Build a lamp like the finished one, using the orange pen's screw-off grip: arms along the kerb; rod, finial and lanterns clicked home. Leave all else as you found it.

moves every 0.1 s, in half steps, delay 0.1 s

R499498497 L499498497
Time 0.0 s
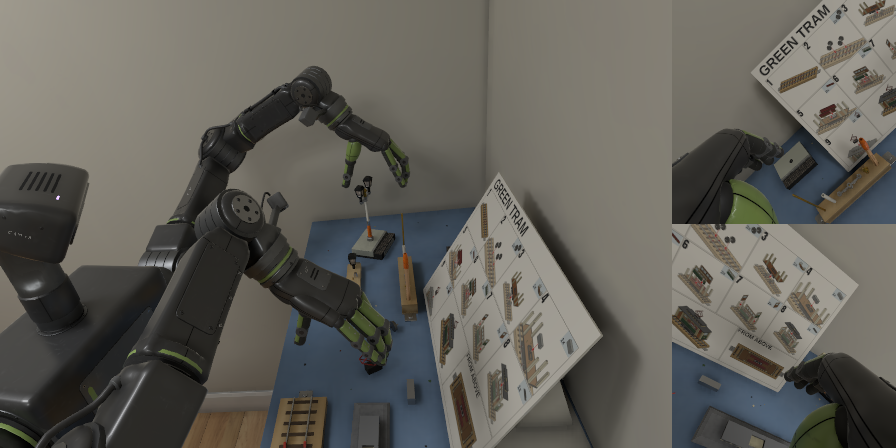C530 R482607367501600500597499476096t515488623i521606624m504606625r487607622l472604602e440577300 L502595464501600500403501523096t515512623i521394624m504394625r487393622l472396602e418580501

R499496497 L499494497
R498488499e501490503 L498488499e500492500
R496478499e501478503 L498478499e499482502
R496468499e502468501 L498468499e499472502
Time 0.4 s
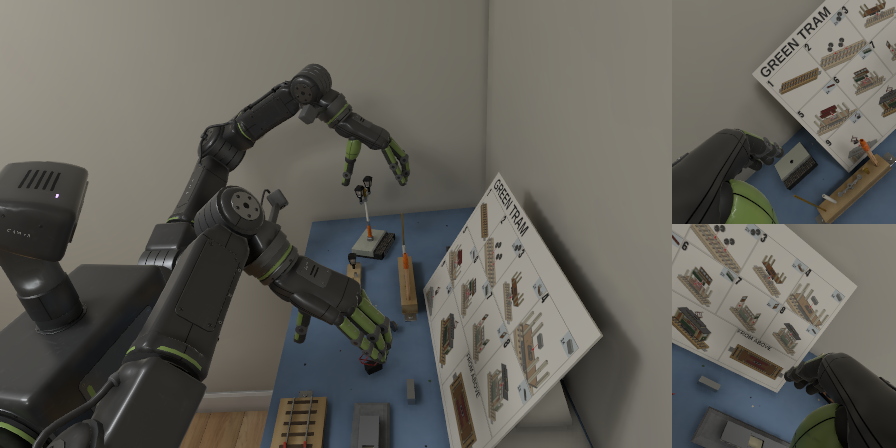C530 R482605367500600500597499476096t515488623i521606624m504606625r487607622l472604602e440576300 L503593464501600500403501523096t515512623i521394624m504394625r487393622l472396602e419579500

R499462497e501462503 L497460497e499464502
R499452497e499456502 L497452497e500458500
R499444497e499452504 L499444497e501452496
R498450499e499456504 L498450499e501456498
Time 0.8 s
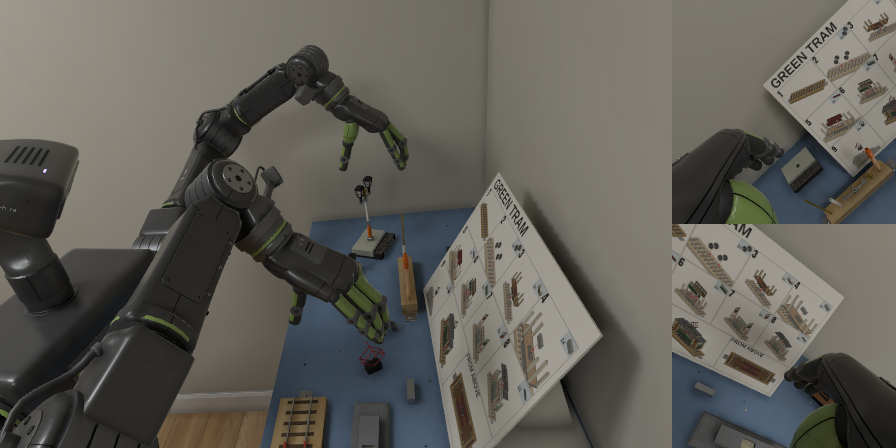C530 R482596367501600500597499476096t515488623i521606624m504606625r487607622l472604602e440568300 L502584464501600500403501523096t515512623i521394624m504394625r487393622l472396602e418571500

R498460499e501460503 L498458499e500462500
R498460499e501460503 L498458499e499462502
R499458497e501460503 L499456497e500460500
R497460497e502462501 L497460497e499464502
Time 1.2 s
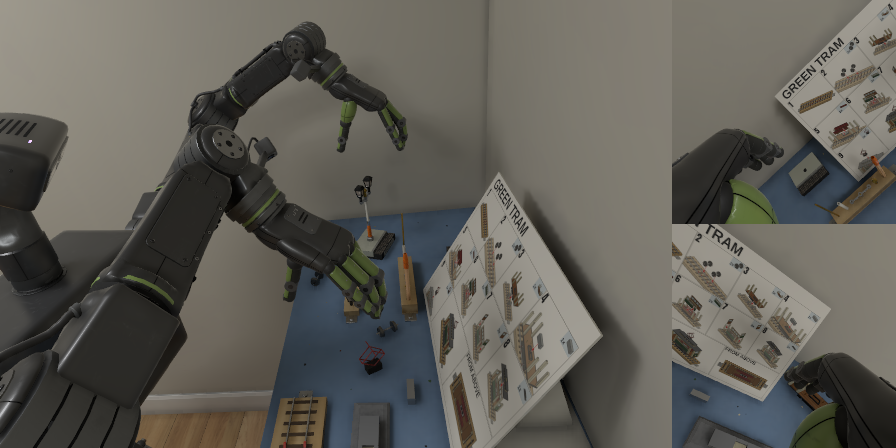C530 R483586367501600500597499476096t515488623i521606624m504606625r487607622l472604602e440558301 L503574464501600500403501523096t515512623i521394624m504394625r487393622l472396602e419561500

R497458497e501460503 L497458497e499464502
R498456499e499458502 L496456499e500460500
R498460499e501460503 L496458499e500462500
R496458499e501460503 L496456499e500462500
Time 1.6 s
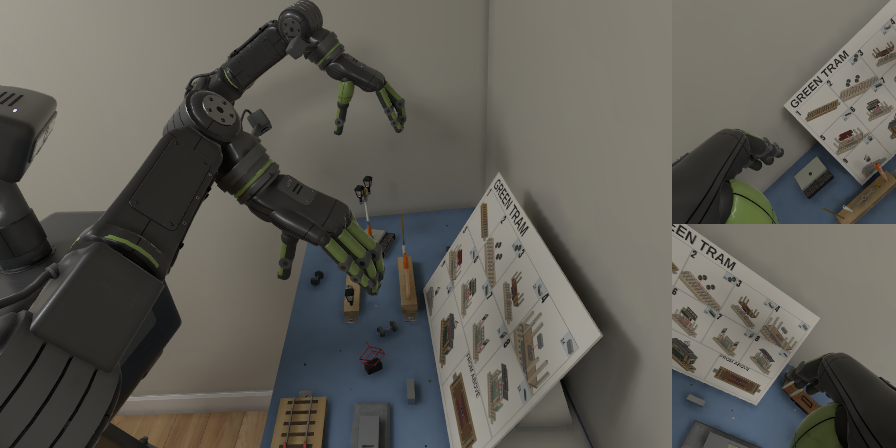C530 R483577367501600500597500476096t515488623i521606624m504606625r487607622l472604602e440549300 L503565464501600500403501523096t515512623i521394624m504394625r487393622l472396602e418552500

R496460499e501460503 L498458499e502462501
R496458499e501460503 L499458497e502462501
R497458497e501460503 L497458497e500462500
R499458497e501460503 L496458499e499462502
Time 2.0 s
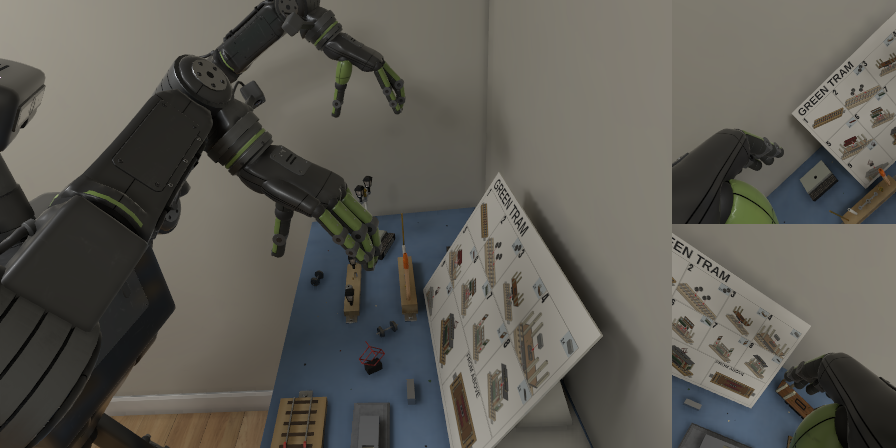C530 R482568367500600500597499476096t515488623i521606624m504606625r487607622l472604602e440541300 L503556464501600500403501523096t515512623i521394624m504394625r487393622l472396602e419543500

R498458499e501458503 L496456499e499462502
R496456499e501458503 L496456499e500460500
R496458499e501460503 L496458499e500462500
R496462499e501462503 L497460497e502464501
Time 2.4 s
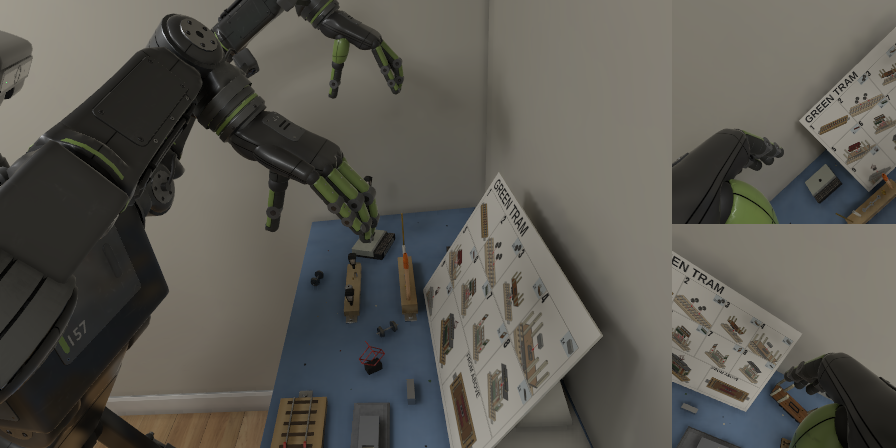C530 R483559367500600500597499476096t515488623i521606624m504606625r487607622l472604602e440532301 L503547464501600500403501523096t515512623i521394624m504394625r487393622l472396602e418534500

R496462499e501462503 L497460497e502464501
R497464497e502462501 L496464499e499466502
R497470497e503466499 L496470499e500470504
R496482499e504478501 L496480499e500482504
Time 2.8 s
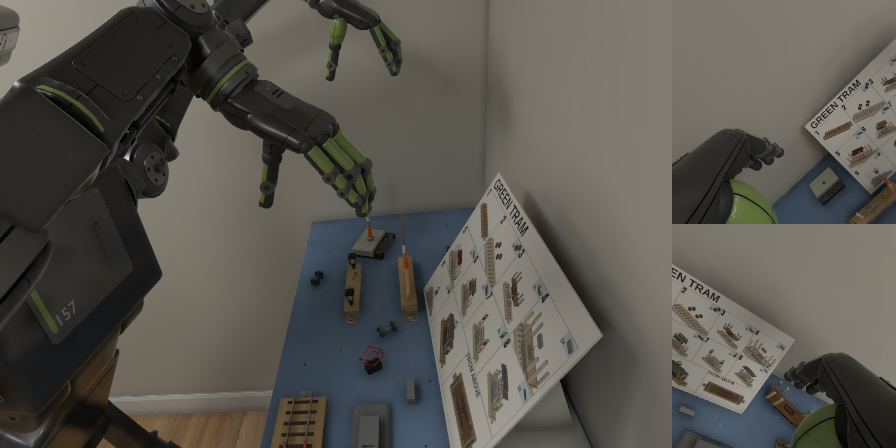C530 R483552367501600500597499476096t515488623i521606624m504606625r487607622l472604602e440523300 L503539464501600500403501523096t515512623i521394624m504394625r487393622l472396602e418526500

R496492499
hold
hold
hold
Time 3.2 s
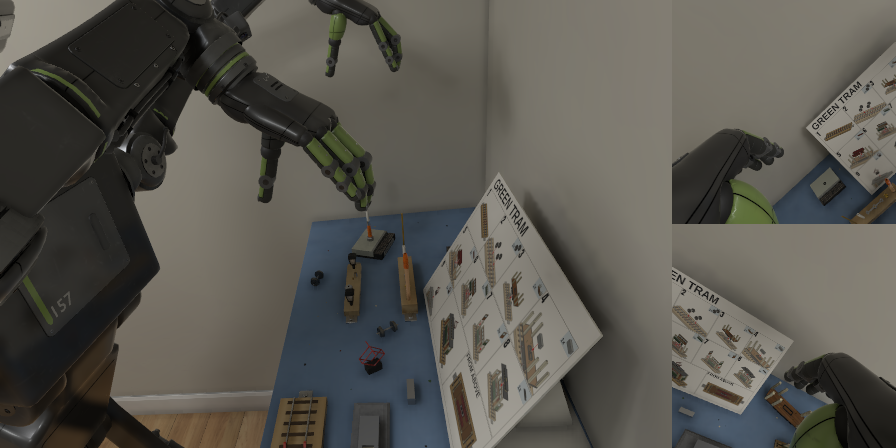C530 R483551367500600500597500476096t515488623i521606624m504606625r487607622l472604602e440520300 L503538464501600500403501523096t515512623i521394624m504394625r487393622l472396602e418524501

hold
B499501501
B496508509
B490519521
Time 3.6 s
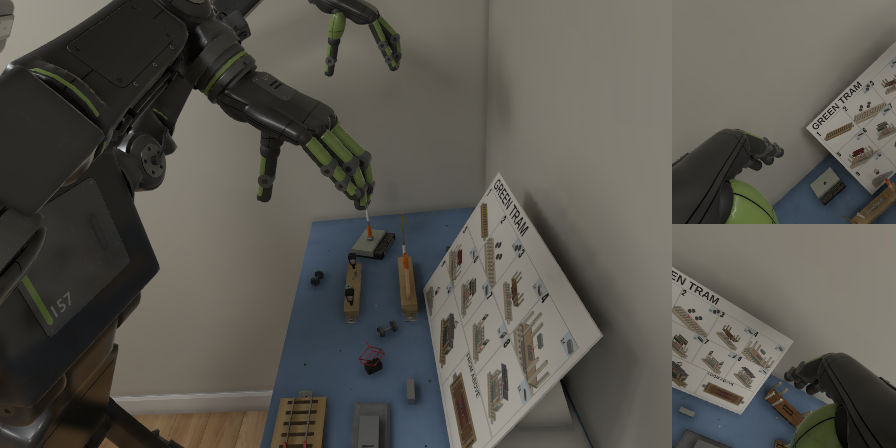C530 R483550367500600500597500477096t515488623i521606624m504606625r487607622l472604602e440520300 L502538464501600500403501523096t515512623i521394624m504394625r487393622l472396602e418524501

B485527529
B485527528
B490517519
hold
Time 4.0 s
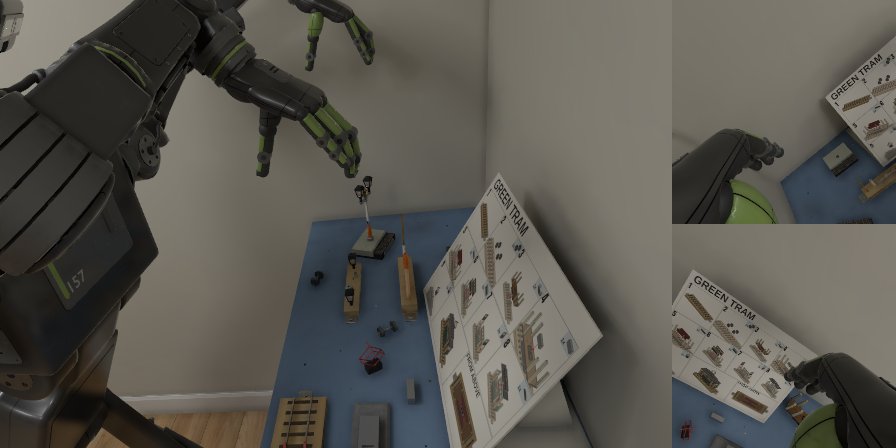C530 R478550392501600499599499485096t515488623i521606624m504606625r487607622l472604602e443520319 L490539491501600498401501514096t515512623i521394624m504394625r487393622l472396602e403524517

hold
hold
hold
L498502517
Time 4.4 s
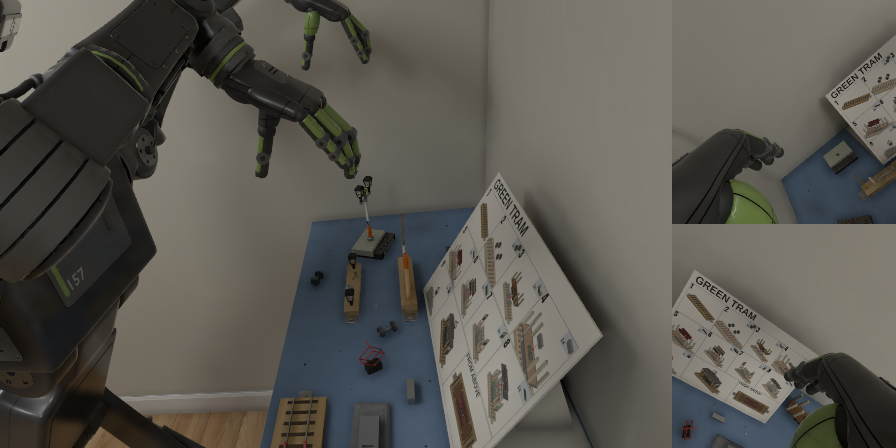C530 R480550385500600501599500485096t515488623i521606624m504606625r487607622l472604602e442521316 L491537484501600501401501515096t515512623i521394624m504394625r487393622l472396602e404522516

hold
hold
hold
hold
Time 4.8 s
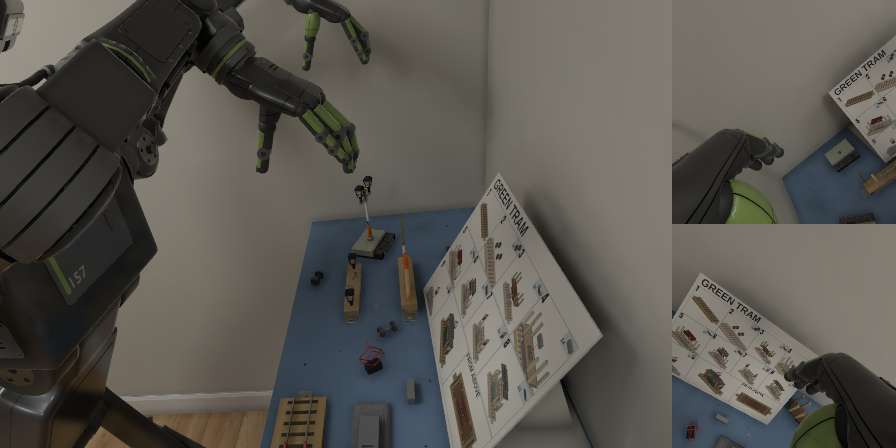C530 R479550390501600499599499485096t515488623i521606624m504606625r487607622l472604602e443520319 L491538489501600499401501514096t515512623i521394624m504394625r487393622l472396602e404524516

hold
R496498498 L499498497m500501500
Li498500500m500515500r500508501l500501501
Li496500500m500547485r500538496l502520507
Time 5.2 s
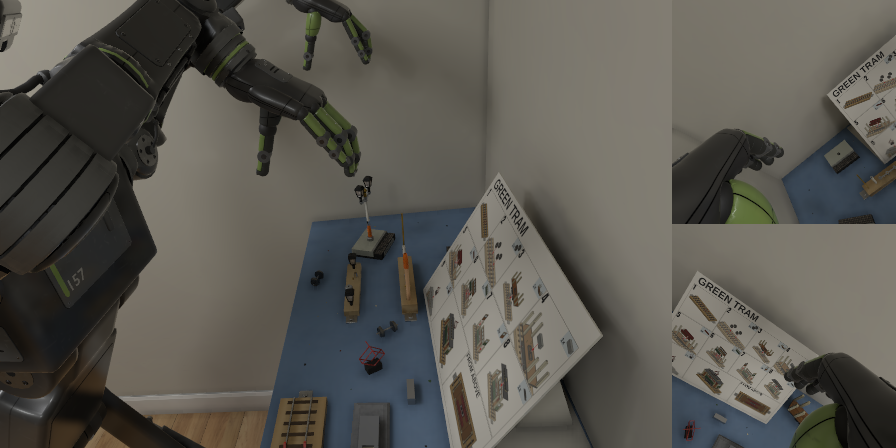C530 R479550388500600500599500485096t515488623i521606624m504606625r487607622l472604602e443520318 L491538486501600500401501515096t515512623i521394624m504395625r487393622l472396602e404523516

Li495500500m501555465r502563471l505552498
L496496496m502542453r502554450l507563471
R499498493 Li498500500m502518464r502527451l505542452
Lr501505472
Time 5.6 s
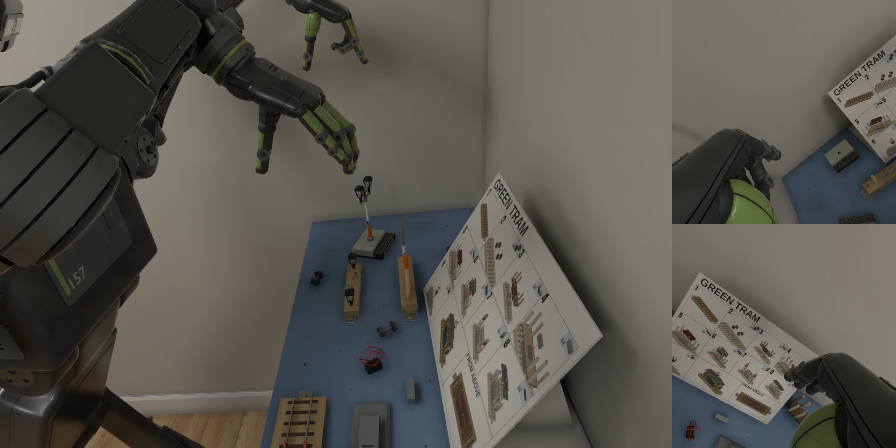C530 R479550389501600500599499485096t515488623i521606624m504606625r487607622l472604602e443520319 L491538487501600500401501514072t515512623i516396624m505454585r489459584l478457589e404524516

Ll500500482
hold
L498506499t500489501i500511501m500500499r500500499l501499498
L503518495498498499500
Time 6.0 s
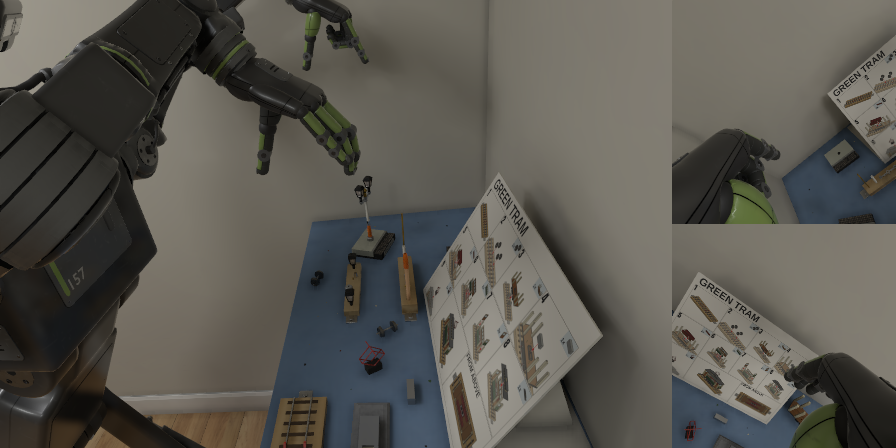C530 R479550389500600500599500485096t515488623i521606624m504606625r487607622l472604602e443520318 L491538487501600500401501514071t515512623i516395624m506456575r490460567l478462561e404524516

L511536487498494499500t500486501i500514501
L521556481498490499500t500488500i500513500
L527572478497486496500t500487500i500513500
L531584473496482496500t500487500i500512500
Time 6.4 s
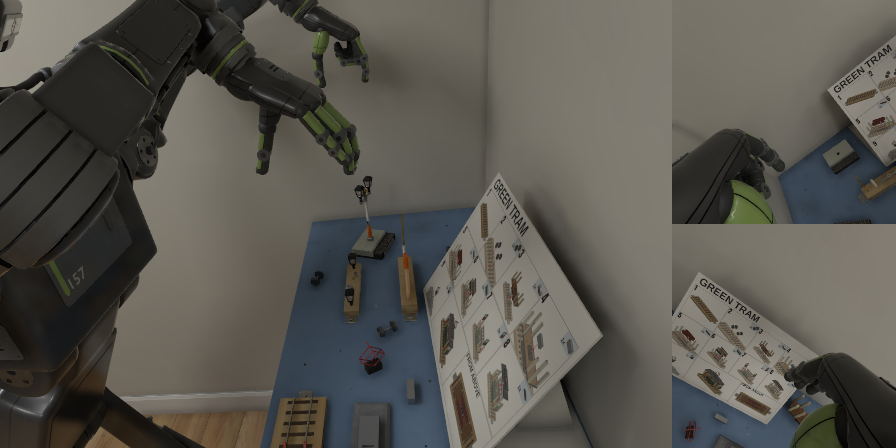C530 R479550389501600500599499485096t515488623i521606624m504606625r487607622l472604602e443520318 L495549484501600498400501509045t515495624i516414625m506456574r490460566l479461560e405526517

L532586471496480496500t500488500i500512500
L532586471495480497500t500490500i500512500
L534586472494478495500t500491500i500512500
L534588472494476495500t500491500i500511500
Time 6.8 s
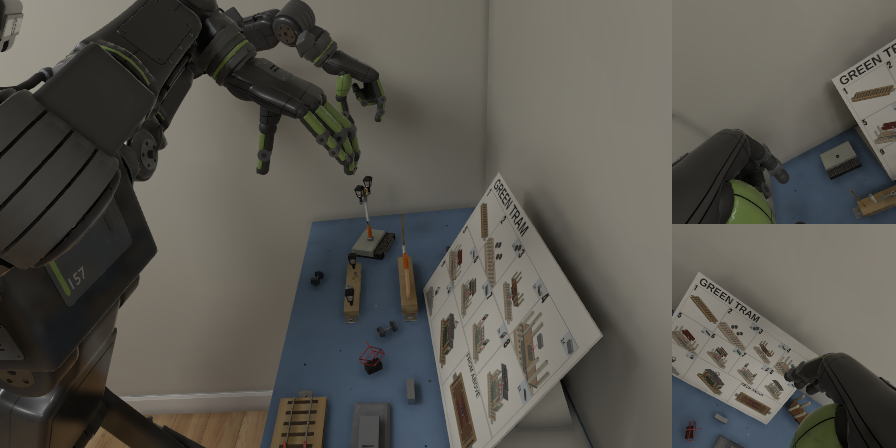C530 R479550389501600500599499485096t515488623i521606624m504606625r487607622l472604602e443520318 L503568478504600495400504494023t515481624i516429625m506456574r490460566l479461560e409528517

L531588473494476495500t500490500i499505500
L530588475494476495500t500497500
L528590476494478495500t500491498i501511497m500500499r500500498l500500499
L524592479496480496500t500497500i500502500m500501500r500500499
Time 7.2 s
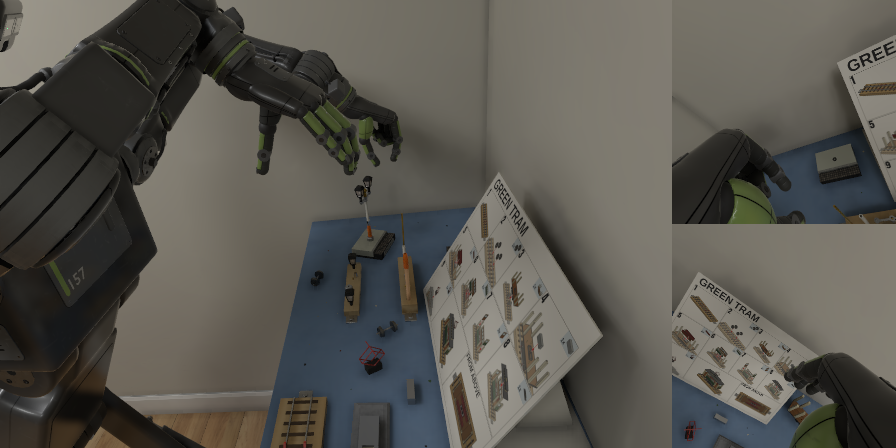C530 R479550389501600500599499485096t515488623i521606624m504606625r487607622l472604602e443520319 L511589473508599491403506476011t515472625i515436625m506456574r490460566l479461560e418525513

L520588483496482496500t501490497i502509497m500500499r500500499
L514578489496484496500t500500501i499496501m500500501r500500501
L506562492497488496500l500500501
L500542496499494497500
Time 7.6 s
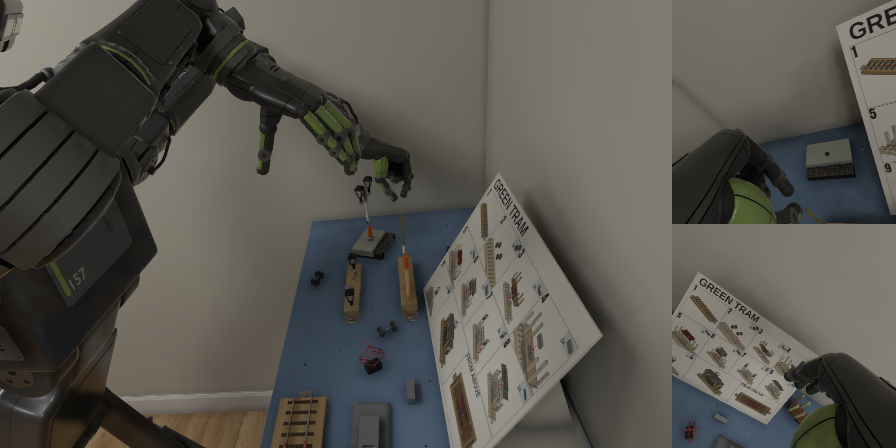C530 R480550389501600500599499485096t515488623i521606624m504606625r487607622l472604602e443520319 L515608470512599489407507464002t516466623i516441624m506457574r490460566l479461559e430528508

L499522497
L498508499498498499500
hold
hold
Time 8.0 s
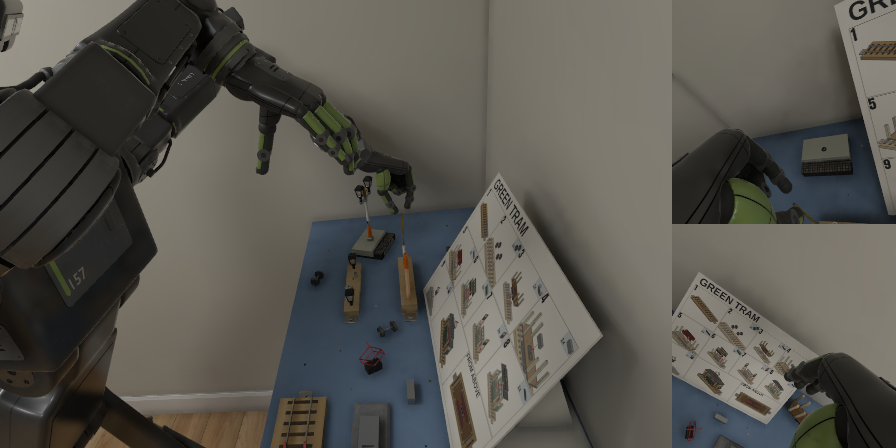C530 R479550389501600500599499485096t515488623i521606624m504606625r487607622l472604602e443520319 L515614469512599488408507461006t515469625i515438625m506456575r490460566l478461560e433531507

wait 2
L496496498
R496498498 L495494497
hold
L496494498
hold
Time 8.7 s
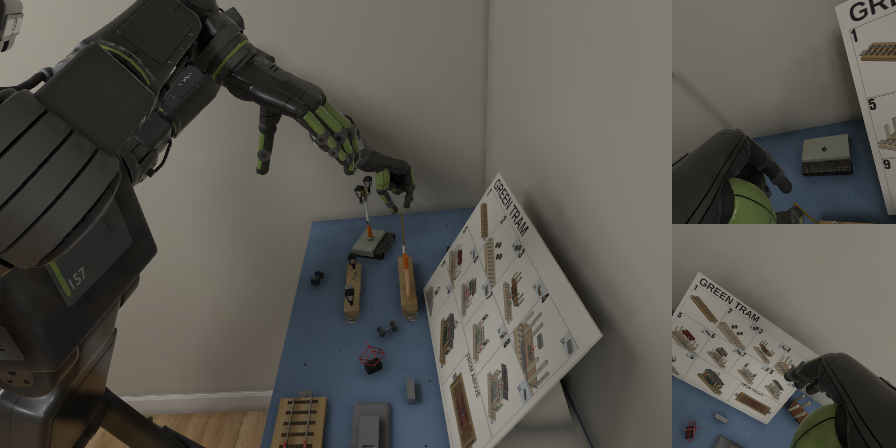C530 R479550389500600500599500485096t515488623i521606624m504606625r487607622l472604602e443520319 L515613469513599488408507461006t515469625i515438625m506456575r490460566l478461560e433531507

hold
L498512499
L497528501
L498546504
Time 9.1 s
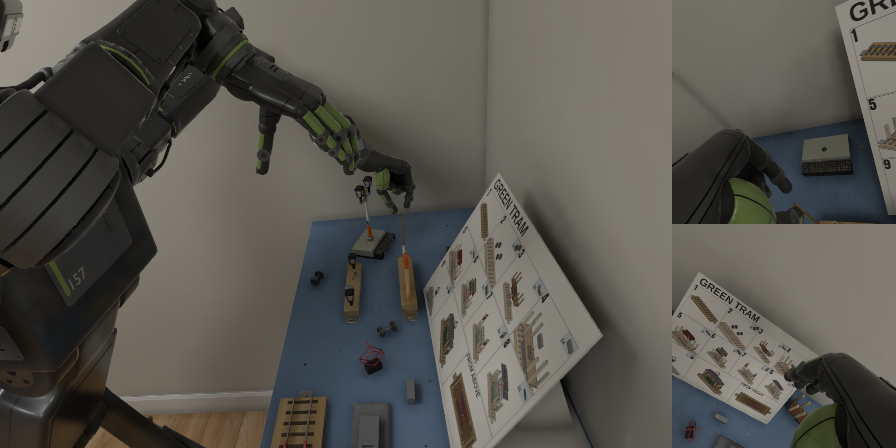C530 R479550389501600500599499485096t515488623i521606624m504606625r487607622l472604602e443520319 L515614469512599488408507461006t515469625i515438625m506456575r490460566l478461560e433531507

L499560506
L500566504
L498562499e531522482
L496546498501500498500e528510480
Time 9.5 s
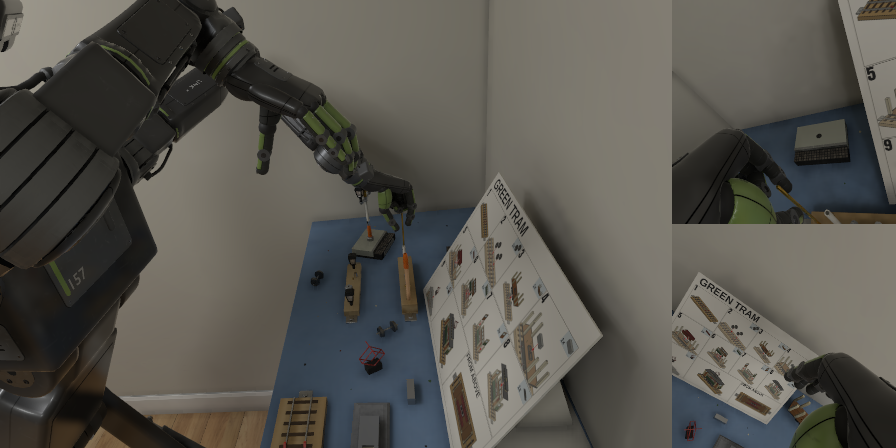C530 R479550389501600500599499485096t515488623i521606624m504606625r487607622l472604602e443520319 L515627471512599488408507462006t515469625i515438625m506456575r490460566l478461560e438537506

L496528498e521508484
L496512498
hold
hold
